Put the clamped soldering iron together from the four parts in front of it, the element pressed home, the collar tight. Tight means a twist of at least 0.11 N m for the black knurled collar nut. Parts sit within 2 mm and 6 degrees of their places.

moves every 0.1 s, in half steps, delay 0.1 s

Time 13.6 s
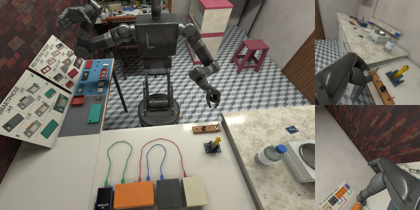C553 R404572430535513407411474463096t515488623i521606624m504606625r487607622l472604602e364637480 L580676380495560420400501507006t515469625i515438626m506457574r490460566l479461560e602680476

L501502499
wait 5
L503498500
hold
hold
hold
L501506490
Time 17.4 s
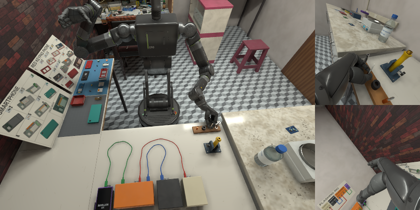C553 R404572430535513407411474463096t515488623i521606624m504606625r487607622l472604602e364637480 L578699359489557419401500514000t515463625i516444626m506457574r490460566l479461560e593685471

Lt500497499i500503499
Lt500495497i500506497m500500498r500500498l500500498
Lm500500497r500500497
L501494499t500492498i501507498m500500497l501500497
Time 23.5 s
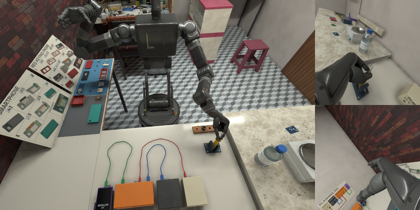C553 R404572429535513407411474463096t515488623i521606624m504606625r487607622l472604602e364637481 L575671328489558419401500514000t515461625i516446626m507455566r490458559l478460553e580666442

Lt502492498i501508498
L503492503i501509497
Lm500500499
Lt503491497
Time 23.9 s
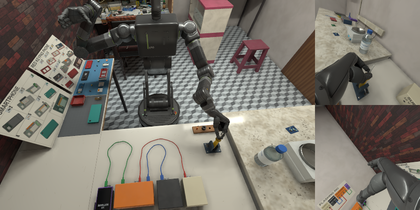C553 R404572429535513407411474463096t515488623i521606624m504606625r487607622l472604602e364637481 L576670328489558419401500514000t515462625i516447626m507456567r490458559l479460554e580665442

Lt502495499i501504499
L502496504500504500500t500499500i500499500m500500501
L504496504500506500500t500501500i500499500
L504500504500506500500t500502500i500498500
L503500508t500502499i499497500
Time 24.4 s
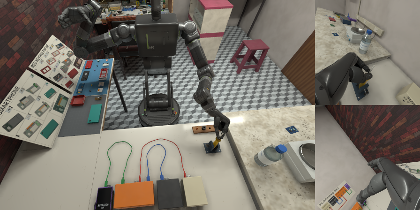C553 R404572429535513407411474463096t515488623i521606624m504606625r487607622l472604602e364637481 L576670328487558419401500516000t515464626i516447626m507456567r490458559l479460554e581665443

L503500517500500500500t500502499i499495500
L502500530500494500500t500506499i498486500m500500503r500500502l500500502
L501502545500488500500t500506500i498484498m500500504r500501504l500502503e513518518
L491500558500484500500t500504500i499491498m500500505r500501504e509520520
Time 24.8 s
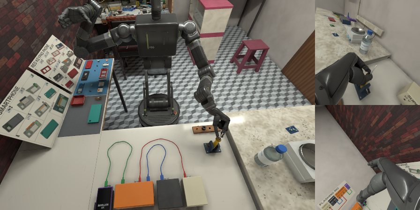C553 R404572429535513407411474463096t515488623i521606624m504606625r487607622l472604602e364637481 L576670331487557419401500516002t515466625i516443627m507456568r490458560l479460554e582667445

L475500564500482500500i500498499r500502503l500501503
L453502569500478500500i500502501r500501503
L439510572500476500500m500500501
L432520576500472500500i500502500l500500501
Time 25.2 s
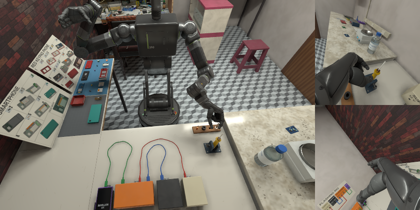C553 R404572430535513407411474463096t515488623i521606624m504606625r487607622l472604602e364637481 L572670344498557418400500503010t515470625i515435625m507457573r490460565l478461558e582672448

L435534574501472501500m500500501e451530508
L445554563501472501500
L459572549500472500500
L472584532500474500500
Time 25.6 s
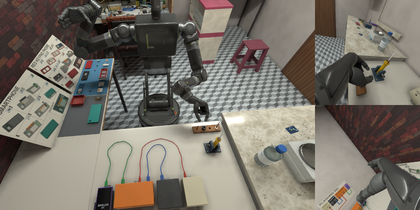C553 R404572430535513407411474463096t515488623i521606624m504606625r487607622l472604602e364637481 L559676358513557419401500484009t515470625i515436625m507457574r490460566l478461559e572679450

L486584514500476500500
L496574499500482500500
L504556484500488500500e476498493
L509536479
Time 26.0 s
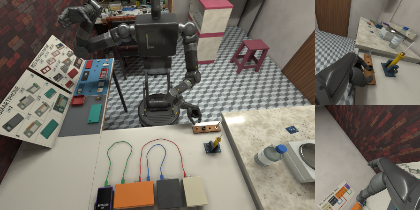C553 R404572430535513407411474463096t515488623i521606624m504606625r487607622l472604602e364637481 L556694361527557422405500467009t515470625i515436625m507457574r490460566l478461559e561683453

L509520479501498501500
L508512486
L505504491
L504502496
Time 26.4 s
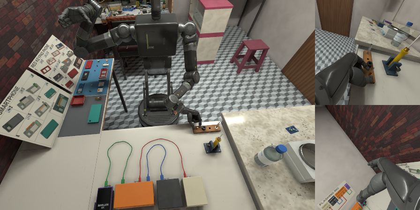C553 R404572430535513407411474463096t515488623i521606624m504606625r487607622l472604602e364637481 L557699358528557423406500466009t515470625i515436625m507457574r490460566l478461559e560682451

hold
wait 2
L500498500
hold
L500498497
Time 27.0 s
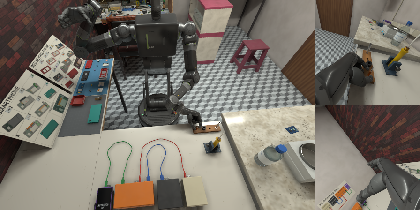C553 R404572430535513407411474463096t515488623i521606624m504606625r487607622l472604602e364637481 L557699357528558423406500466009t515470625i515436625m507457574r490460566l478461559e560682451

L501500499
hold
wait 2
Lt500496500i500502500
Lt500494500i500505500
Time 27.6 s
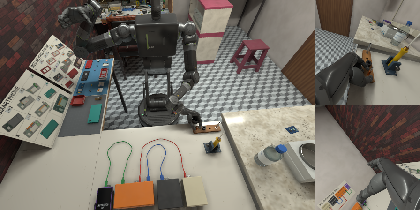C553 R404572430535513407411474463096t515488623i521606624m504606625r487607622l472604602e364637481 L557699357528558423406500466009t515470625i515436625m507457574r490460566l478461559e560682451

Lt500494500
Lt500494500i501505500
Lt500495500i501505500
Li501505500
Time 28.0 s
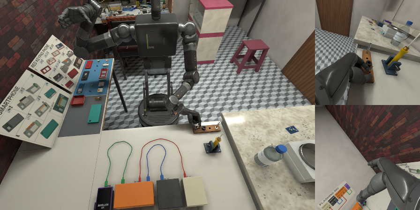C553 R404572430535513407411474463096t515488623i521606624m504606625r487607622l472604602e364637481 L557699357528558423406500466000t515463625i516443626m507457574r490460566l478461559e560682451

Lt500498499i500503500
Lt500494498i500504498m500500499r500500499l501499499
L501498501m500500497r500500497l501499498
L501490501t501492498i501505498l501500497
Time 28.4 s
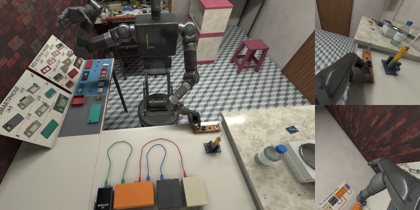C553 R404572430535513407411474463096t515488623i521606624m504606625r487607622l472604602e364637481 L557699357528558423406500466000t515463625i516444626m507456573r490460565l479461559e560682451

L501478501t501493498m500500497r500500497l500500498
L503460500
L504444501m500500498r499499498l500499499
L504426498
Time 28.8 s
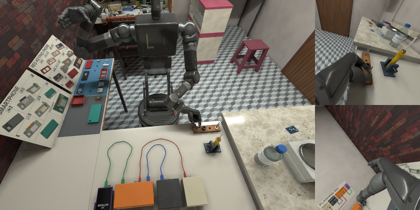C553 R404572430535513407411474463096t515488623i521606624m504606625r487607622l472604602e364637481 L557692357528558423406500466000t515462625i516443626m507456570r490460562l479460556e560680449

L504414496e509470473
L508402489
L515398484
L523398473
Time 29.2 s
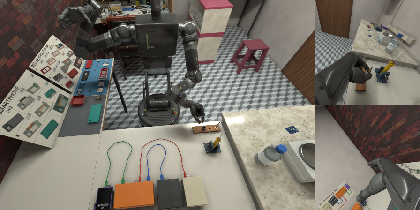C553 R404572430535513407411474463096t515488623i521606624m504606625r487607622l472604602e364637481 L558676355528558423406500466000t515462625i516443626m507456569r490459561l479460556e562676445

L530402463
L536420451e506440462
L541438445
L543460447
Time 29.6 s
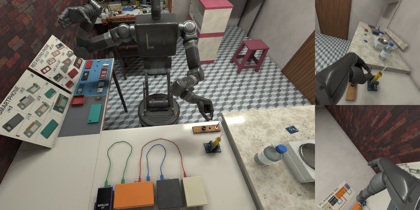C553 R404572430535513407411474463096t515488623i521606624m504606625r487607622l472604602e364637481 L564658347528558423406500466000t515462625i516443626m507456569r490459561l479460556e563665437

L537476452
L526490467
L518496478
L511498488
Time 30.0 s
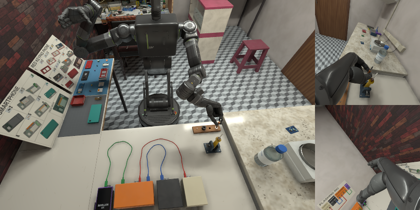C553 R404572429535513407411474463096t515488623i521606624m504606625r487607622l472604602e364637481 L571654338528558423406500466000t515462625i516443626m507456569r490459561l479460556e562656432

L508498494
hold
hold
hold
L505498491
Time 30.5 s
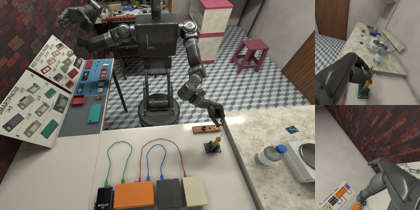C553 R404572429535513407411474463096t515488623i521606624m504606625r487607622l472604602e364637481 L572654337528558423406500466000t515462625i516443626m507456569r490459561l479460556e562655432

L509498479
L511498469
L512502464
L511504471
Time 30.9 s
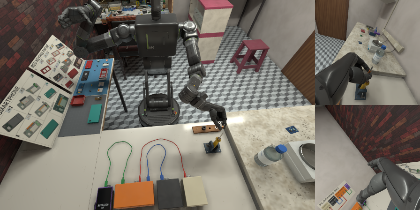C553 R404572429535513407411474463096t515488623i521606624m504606625r487607622l472604602e364637481 L573654332528558423406500466000t515462625i516443626m507456569r490459561l479460556e561652431

L509504481
L504506493
L501508499
L501508501
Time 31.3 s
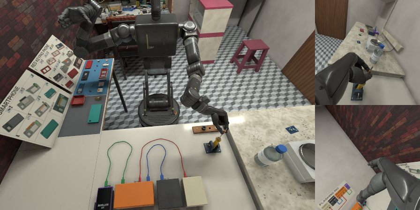C553 R404572429535513407411474463096t515488623i521606624m504606625r487607622l472604602e364637481 L574656328528558423406500466000t515462625i516443626m507456569r490459561l479460556e558648429

L503508503
hold
hold
L501498501
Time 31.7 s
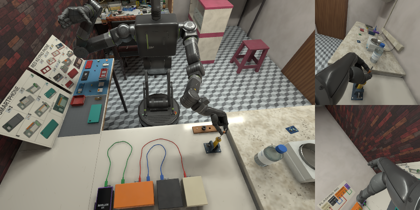C553 R404572429535513407411474463096t515488623i521606624m504606625r487607622l472604602e364637481 L574657328528558423406500466000t515462625i516443626m507456569r490459561l479460556e558648429

hold
hold
L501506501
L503514503
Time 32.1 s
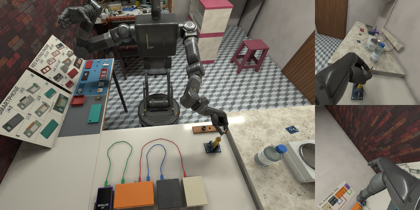C553 R404572429535513407411474463096t515488623i521606624m504606625r487607622l472604602e364637481 L574657328528558423406500466000t515462625i516443626m507456569r490459561l479460556e558648429

L503518503
L503512503
L501508501
L501506501
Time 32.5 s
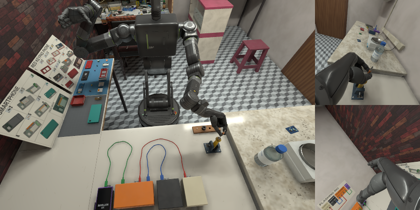C553 R404572429535513407411474463096t515488623i521606624m504606625r487607622l472604602e364637481 L574661328528558423406500466000t515462625i516443626m507456569r490459561l479460556e558650430

L501504501
hold
hold
L503500503500502500500t501498499i501503499
L503498503500504500500t499500500i500501500
